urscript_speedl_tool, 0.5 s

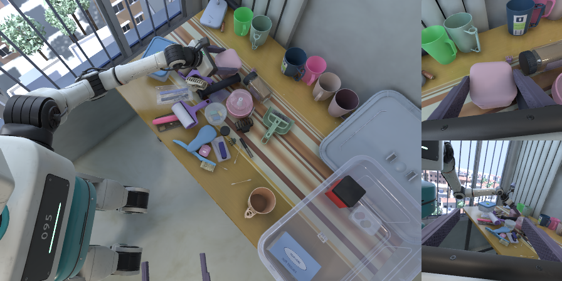R -85 721 -70, -14 7 99, 99 -5 14, 128. L 71 920 628, 70 62 36, 45 1 -89, 89. Camera 986, 0 95 31, 100 0 0

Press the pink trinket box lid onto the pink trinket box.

speedl(in_tool([0.000, 0.000, 0.000, 0.00, 0.00, 0.00]), a=5) # right
rq_move(0) # right
speedl(in_tool([-0.014, -0.003, 0.012, -0.04, -0.01, -0.04]), a=5) # left
rq_move(100) # left
